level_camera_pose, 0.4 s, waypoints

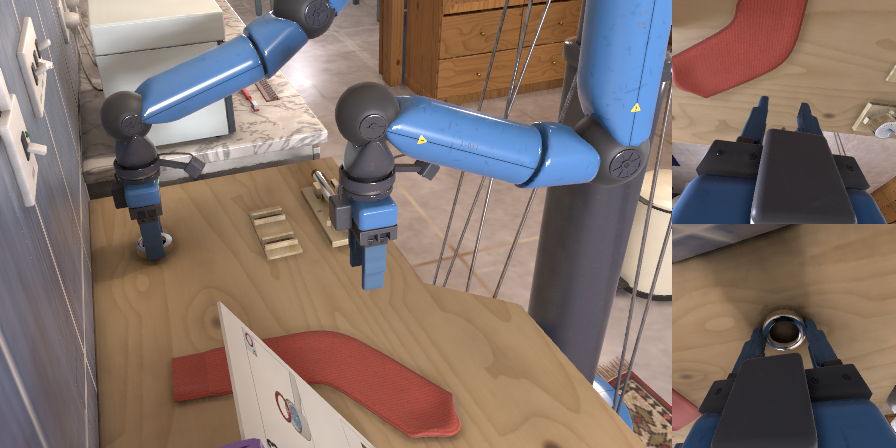R -319 617 896, 0 100 0, -28 0 96, 59. L 28 536 701, 0 100 0, -28 0 96, 43. Base. Camera 636, -1 55 83, 100 2 0
R420654474500600500472500596059 L507634425500600500472500596043 B500500500

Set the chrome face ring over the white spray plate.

R420654474500600500472500596054
